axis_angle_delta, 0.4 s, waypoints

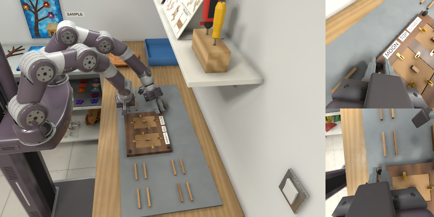R 394 138 865, -2 40 -91, 100 7 1, 13. L 582 133 844, 33 -49 -81, -83 -56 0, 24. Base. Camera 398 -914 1709, 15 77 -62, 99 -16 3

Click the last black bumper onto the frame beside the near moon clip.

right position: 0.0 0.0 0.0; gripper: 0.0
left position: 0.0 -0.1 1.7; rotation: 0.90 -0.41 -0.17 0.1
base: 0.0 0.0 0.0
